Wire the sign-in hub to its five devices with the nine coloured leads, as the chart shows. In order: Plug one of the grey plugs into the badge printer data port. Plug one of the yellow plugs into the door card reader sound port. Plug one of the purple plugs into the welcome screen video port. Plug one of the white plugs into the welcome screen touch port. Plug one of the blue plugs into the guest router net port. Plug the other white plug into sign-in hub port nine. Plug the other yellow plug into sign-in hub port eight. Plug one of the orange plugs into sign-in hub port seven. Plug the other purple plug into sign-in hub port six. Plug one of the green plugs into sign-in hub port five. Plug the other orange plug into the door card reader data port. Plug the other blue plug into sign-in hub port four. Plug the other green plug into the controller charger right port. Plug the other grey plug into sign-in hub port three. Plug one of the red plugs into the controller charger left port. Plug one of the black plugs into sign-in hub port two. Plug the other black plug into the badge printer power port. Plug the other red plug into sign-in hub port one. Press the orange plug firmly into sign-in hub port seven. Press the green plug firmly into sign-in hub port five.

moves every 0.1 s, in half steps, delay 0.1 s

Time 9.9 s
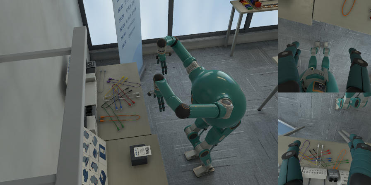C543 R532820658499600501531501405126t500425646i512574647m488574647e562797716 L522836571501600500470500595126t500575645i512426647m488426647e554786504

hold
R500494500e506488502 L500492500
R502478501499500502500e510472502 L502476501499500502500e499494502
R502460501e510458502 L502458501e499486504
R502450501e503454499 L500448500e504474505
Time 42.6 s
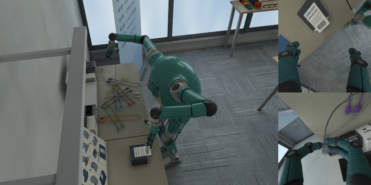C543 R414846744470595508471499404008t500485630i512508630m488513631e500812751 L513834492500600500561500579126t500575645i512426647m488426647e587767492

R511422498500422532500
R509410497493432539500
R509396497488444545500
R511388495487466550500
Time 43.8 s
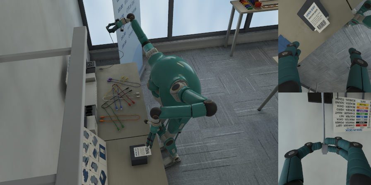C543 R419772741409524467534500406008t500485630i512508630m488513631e504825749 L513834492500600500561500579126t500575645i512426647m488426647e587767492

R501376498497500508500
R501374496
R499374497
R499372497
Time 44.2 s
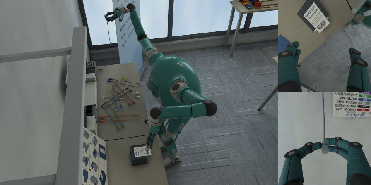C543 R419744741408518466534500406008t500485630i512508630m488513631e496807751 L513834492500600500561500579126t500575645i512426647m488426647e587767492

R499376497501502503500
R501374498
R501374498
R501384496
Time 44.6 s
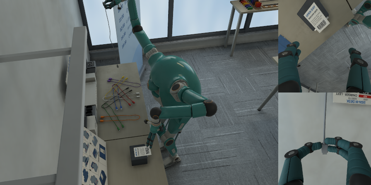C543 R420716741408517466534500406008t500485630i512508630m488513631e485781745 L513834492500600500561500579126t500575645i512426647m488426647e587767491

R501398496500502500500
R501422498
R504444501e528426456
R504470505e526460479
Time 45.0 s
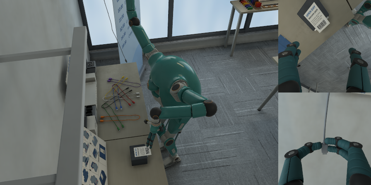C543 R420697740408518465535500406008t500485630i512508630m488513631e480755728 L513834492500600500561500579126t500575645i512426647m488426647e587767491

hold
hold
hold
hold
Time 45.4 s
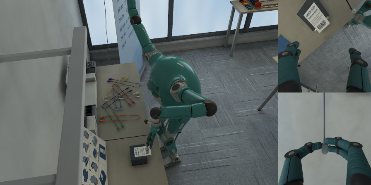C543 R420694740407518467534500406008t500485630i512508630m488513631e483749725 L513834492500600500561500579126t500575645i512426647m488426647e587768492

hold
hold
R499500502
hold
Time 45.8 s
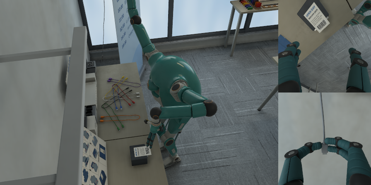C543 R420694741407518467534500406009t500485630i512508630m488513631e483750725 L513834492500600500561500579126t500575645i512426647m488426647e587768492

hold
hold
hold
hold
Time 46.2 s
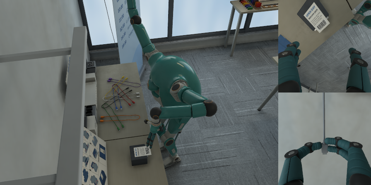C543 R420694741407518467534500406009t500485630i512508630m488513631e483749725 L513834492500600500561500579126t500575645i512426647m488426647e587768492

hold
hold
hold
hold
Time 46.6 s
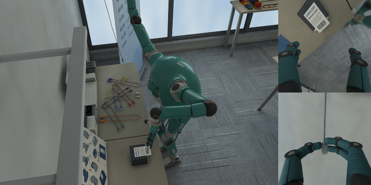C543 R420694741407518467534500406009t500485630i512508630m488513631e483749725 L513834492500600500561500579126t500575645i512426647m488426647e587768492

hold
hold
hold
hold
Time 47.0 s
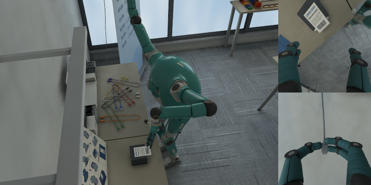C543 R420694741407518467534500406009t500485630i512508630m488513631e483749725 L513834492500600500561500579126t500575645i512426647m488426647e587768492

hold
hold
hold
hold
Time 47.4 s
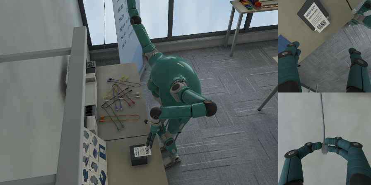C543 R420694741407518467534500406009t500485630i512508630m488513631e483749725 L513834492500600500561500579126t500575645i512426647m488426647e587768492

hold
hold
hold
hold
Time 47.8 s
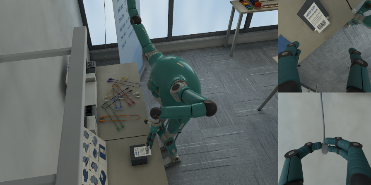C543 R420694741407518467534500406009t500485630i512508630m488513631e483749725 L513834492500600500561500579126t500575645i512426647m488426647e587768492

hold
hold
hold
hold
